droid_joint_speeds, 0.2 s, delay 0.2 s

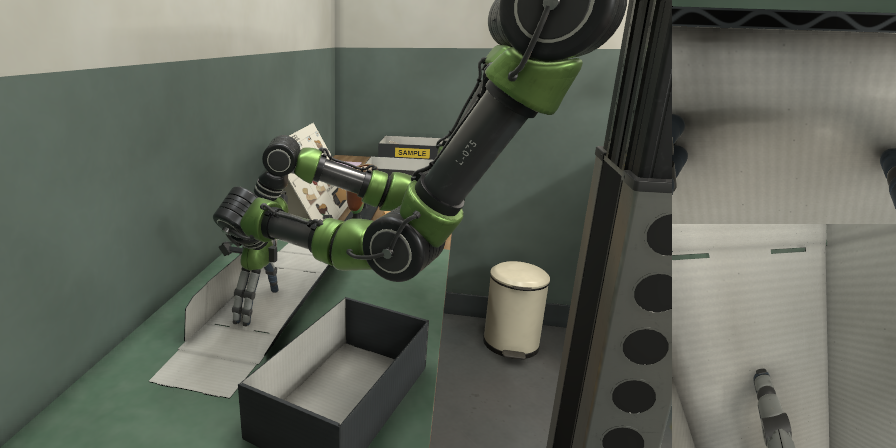R joints -10 16 93 -6 -86 -167, 558 -136 77, -27 1 -96, -96 5 27, 126, tips 0 -103 126, 12 103 129, -12 102 129. L joints -20 23 70 38 -83 101, 576 -26 15, 3 1 -100, -12 -99 -1, 126, tips 0 76 144, 12 -74 147, -12 -74 146. Torso joints 642. Base. Camera 186 905 552, 22 -92 -34, -97 -23 0

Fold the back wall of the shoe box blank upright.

[-0.04, -0.45, 0.28, -0.18, 0.78, 0.10, 0.00, 0.000, 0.000, 0.000, 0.000, 0.000, 0.000, 0.000, 0.000, 0.000, 0.00, 0.02, -0.04, 0.00, -0.02, -0.03, 0.07, 0.000, 0.000, 0.000, 0.000, 0.005, -0.005, 0.000, 0.000, 0.000, 0.000, 0.000, 0.000, 0.00]
